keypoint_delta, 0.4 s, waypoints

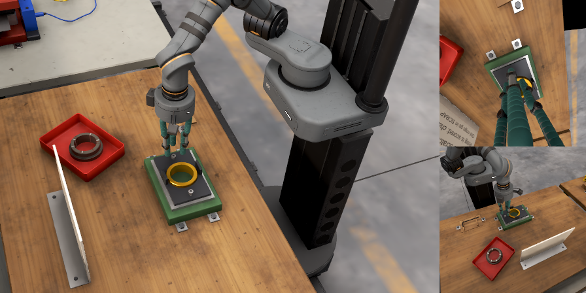R -53 1106 1024, 0 100 0, 74 0 68, 32. Base. Camera 1209, 5 73 68, 100 -6 0

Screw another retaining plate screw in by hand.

R507500481533501483469500516 B500500500
